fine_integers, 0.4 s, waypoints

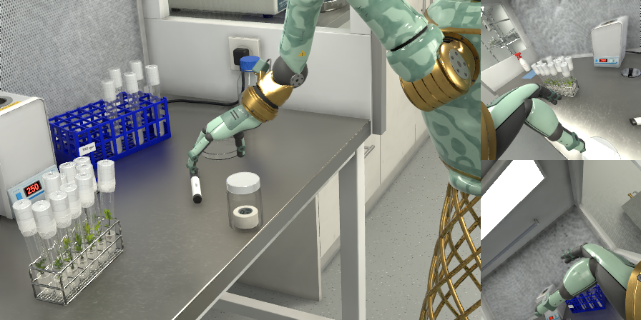R 416 -180 378, 37 93 2, 89 -37 27, 81, tips 13 -10 103, 18 89 104, 3 90 105. L 429 222 156, 35 -19 -92, -54 -84 -3, 80, tips 13 7 104, 17 -86 105, 3 -85 105. Camera -230 1255 713, 46 -78 -42, -87 -48 -7
41597,-18029,37839,-13729,-12302,-16892,8060,1259,-1032,10331,1784,8896,10429,337,8961,10529,42877,22201,15582,28738,-8468,6140,7979,1313,683,10417,1742,-8592,10531,300,-8520,10488

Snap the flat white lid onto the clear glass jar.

41605,-18155,37831,-13725,-12289,-16906,8060,1258,-1031,10331,1785,8896,10429,337,8961,10529,42986,22457,15765,28772,-8501,6230,7988,1342,755,10462,1733,-8585,10542,306,-8542,10487
